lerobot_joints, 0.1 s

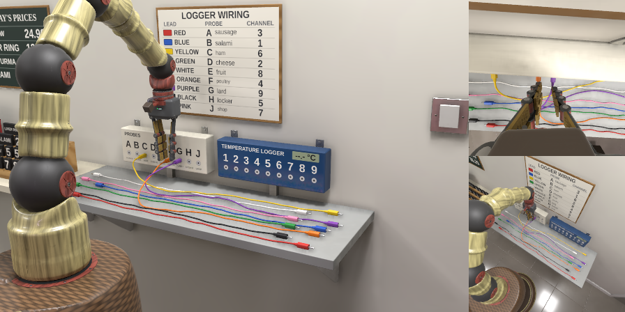R joints -12 13 24 87 0 55 6, 614 122 113, 1 1 -100, 9 -100 -1, 22. Torso joints 146. Base. Camera -637 -837 549, 83 48 -28, 49 -87 -3
{"j1.pos": -11.7, "j2.pos": 13.2, "j3.pos": 23.6, "j4.pos": 86.9, "j5.pos": 0.3, "j6.pos": 55.0, "j7.pos": 6.4, "grip.pos": 17, "t1.pos": 146.0, "forward.pos": 0.0, "left.pos": 0.0, "turn_left.pos": 0.0}

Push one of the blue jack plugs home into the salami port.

{"j1.pos": -16.3, "j2.pos": 9.6, "j3.pos": 24.5, "j4.pos": 90.6, "j5.pos": 0.3, "j6.pos": 54.2, "j7.pos": -5.4, "grip.pos": 17, "t1.pos": 146.0, "forward.pos": 0.0, "left.pos": -0.2, "turn_left.pos": 0.0}
